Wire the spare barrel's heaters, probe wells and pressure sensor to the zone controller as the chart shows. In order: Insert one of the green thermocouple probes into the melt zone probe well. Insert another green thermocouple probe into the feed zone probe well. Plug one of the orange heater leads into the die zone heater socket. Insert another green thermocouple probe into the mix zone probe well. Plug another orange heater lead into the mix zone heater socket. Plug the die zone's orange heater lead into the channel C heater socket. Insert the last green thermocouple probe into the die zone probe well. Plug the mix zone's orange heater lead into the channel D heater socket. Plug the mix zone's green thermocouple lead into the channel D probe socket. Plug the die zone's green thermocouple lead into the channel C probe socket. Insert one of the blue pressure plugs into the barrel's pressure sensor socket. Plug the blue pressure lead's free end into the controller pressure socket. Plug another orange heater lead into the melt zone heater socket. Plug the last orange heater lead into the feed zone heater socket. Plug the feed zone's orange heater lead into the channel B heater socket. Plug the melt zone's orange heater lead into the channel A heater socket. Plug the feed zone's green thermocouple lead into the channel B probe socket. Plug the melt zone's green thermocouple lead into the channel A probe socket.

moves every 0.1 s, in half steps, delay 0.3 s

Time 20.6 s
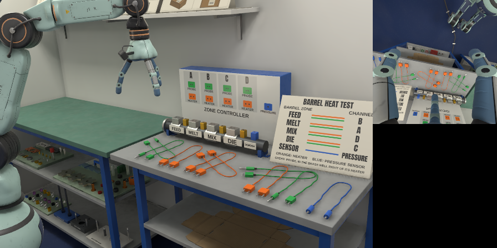C518 R463560530500600500448500585142t500418647i571541647m429541647e377510525

hold
B504498505
B515494517
B530489533
B543485547
B551483555
B553483558
B550484556
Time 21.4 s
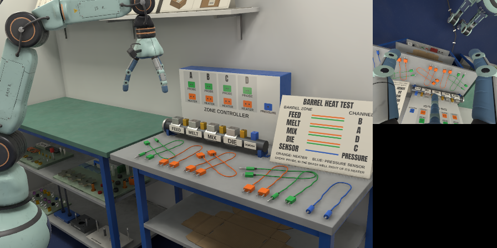C518 R473560543500600500440500580142t500418647i571541647m429541647e388510530

B543486548
B530489534
B515494517
B509497504
B516496499
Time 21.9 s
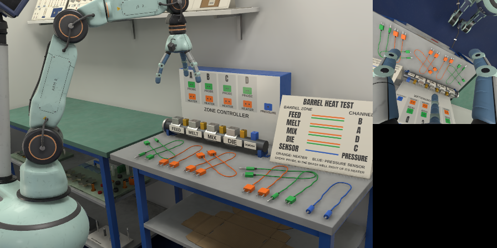C518 R493561573499600500427500568142t500418647i571541647m429541647e410510544

B531491498
B543488499
B545487499
B537489499
B521493500
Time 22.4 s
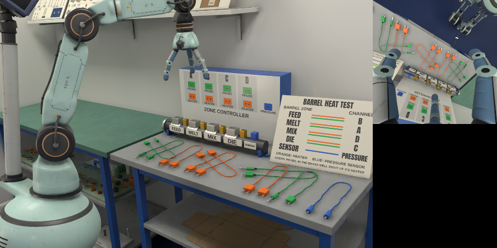C518 R500560578500600500426500567142t500418647i571541647m429541647e417510548

hold
hold
hold
hold
hold
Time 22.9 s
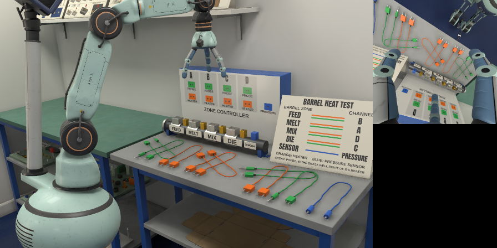C518 R512560585500600500426500567142t500418647i571541647m429541647e431510556

hold
hold
hold
hold
E505506
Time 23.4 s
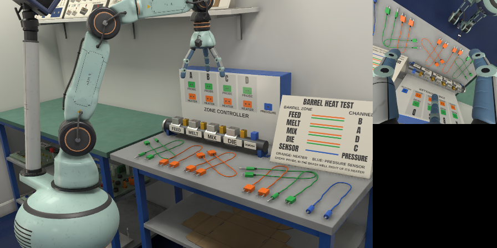C518 R512560585500600500426500567142t500418647i571541647m429541647e431510556

E517521
E527534
E526532
hold
hold
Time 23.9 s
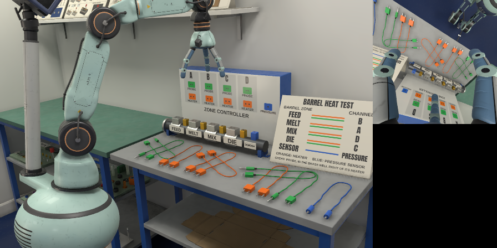C518 R512560585500600500426500567142t500418647i571541647m429541647e431510556

hold
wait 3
R499500502t500501500i499500500m501500500
R496504507499498502500t500512500i490494500m510494500
R492510516500496503500i490494500
R483516530501492506500t500510499i491495499m509495499
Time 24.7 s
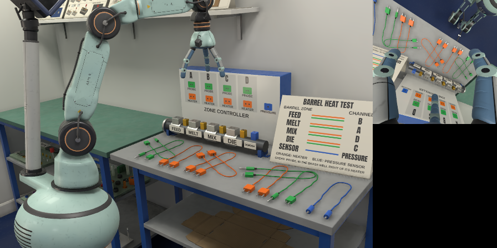C518 R512560585500600500426500567142t500418647i571541647m429541647e431510556

R475522539501486506500t500507499i491495499m509495499
R471526547499484504500t500506500i490494500m510495500
R472526549499484504500t500505500i490494500m510494500
R470528551502484504500t500506500i489494500m511494500
R469530550503482503500t500507500i490494500m510494500
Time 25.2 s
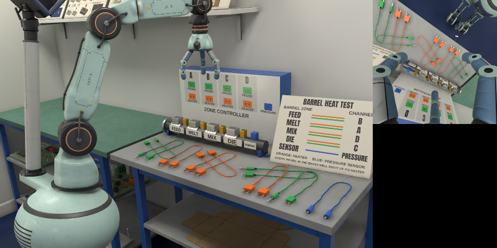C518 R508564591496600500422497563118t500433646i558533647m442533647e430511558

R470528548502482501500t500508500i490494500m510494500
R471528547502482501500t500509500i490494500m510494500
R472530549502482501500t500509500i490494500m510494500
R470528548503482500500t500509500i490494500m510494500
R470528548503482500500t500511500i490494500m510494500
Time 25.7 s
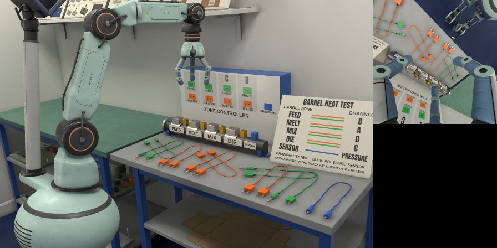C518 R499572606494600499412495548084t500444646i540523647m459524647e429511561

R470528548503482500500t500512500i489494500m510494500
R470532548503480500500t500512500i495498500m504497500
R471530547504480498500t500512500i495497500m505497500
R471530547504482498500t500511500
R470532548503482500500t500506498i489494496m511494496
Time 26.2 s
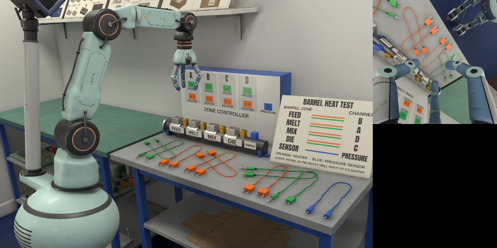C518 R491580620494600499405495532049t500461647i525515647m474515647e428511564

R470532548504482498500t500504500i499499500m501499500
R471532547504482498500t500507498i492495497m508495497
R471532547504482498500t500514495i485491492m515492492
R471532547504484498500t500499501i504502501m497502501
R471532547504484498500
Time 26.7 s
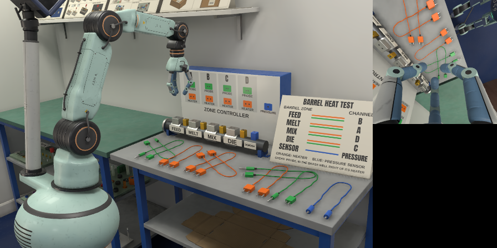C518 R483589632496600501401496514030t500474646i519511645m481511645e428513568

R471534547504482498500
R470536548505482497500i505503502m495503502
R468540554505482497500
R461548562505478497500
R457558571505476497500
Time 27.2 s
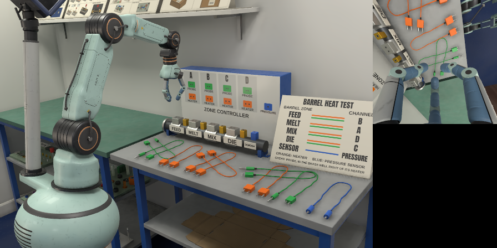C518 R476597644497600503400497499031t500475646i520511646m480511646e428515573

R454564576507476498500
R453570578507476498500
R454576576507478498500
R454578574505478497500
R459582568503482500500
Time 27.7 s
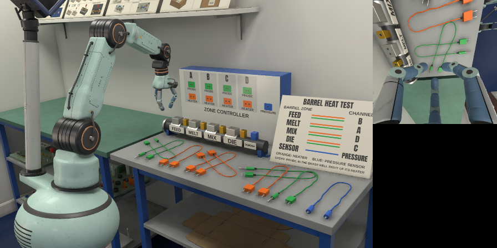C518 R464613664499600507403501477034t500475647i522512647m478512647e429522587

R467580558502486501500
R474580543499490502500
R482570531497494503500
R490552518497498503500
R495534509
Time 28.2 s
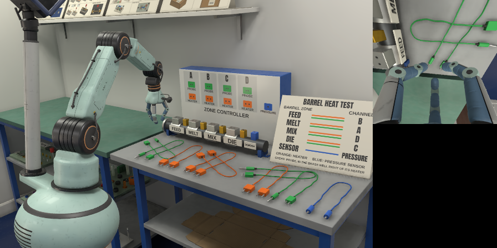C518 R454635681498600509408502460034t500475647i522512647m478513647e429536603

R497516503500500500500
hold
hold
R500510503
R499524504
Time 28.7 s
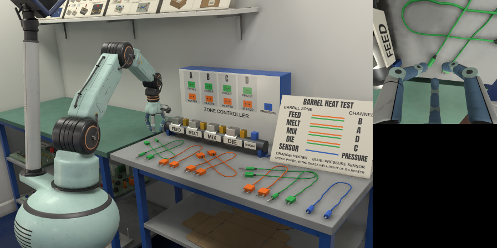C518 R451645685497600506409500459034t500475647i522512647m478513647e430541608

R496538507500502500500
R495546509502502501500
R496544507
R497536503
R499524502
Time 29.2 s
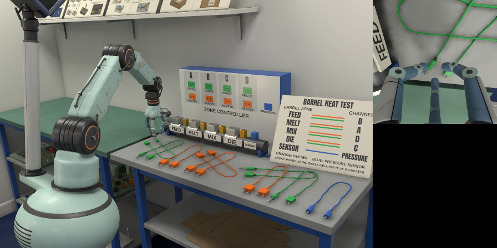C518 R451653686496600507408500460034t500475647i522512647m478513647e430545610

R499518502t500505500i496498500m504498500
R500510500
R500504500t500505500i496498500m504497500
R500502500t500505500i496498500m504497500
R500504500t500505500i496498500m504497500
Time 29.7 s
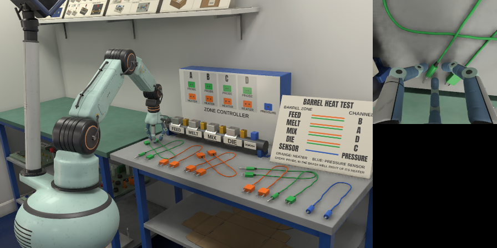C518 R450659687496600507409499460028t500478647i519511647m481511647e431549613

Rt500505500i496498500m505498500
R500506500t500501500i496498500m501500500
Rt500505498i495497498m506496497
R500508500t500516491i483489489m518488488
Rt500525485i472483479m529482478
